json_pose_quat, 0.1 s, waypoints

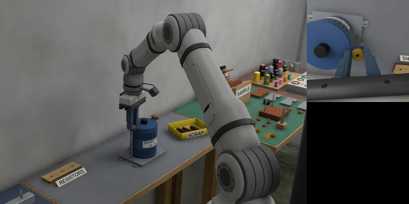R 567 -397 951, 0 0 -100, 1 100 0, 23. Camera -109 852 1603, 40 -84 -37, -90 -44 4
{"arm": {"position": [0.567, -0.397, 0.951], "rotation": [0.000, 0.006, 1.000, 0.001], "gripper": 0.023}}

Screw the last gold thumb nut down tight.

{"arm": {"position": [0.567, -0.397, 0.952], "rotation": [0.000, 0.214, 0.977, 0.000], "gripper": 0.013}}
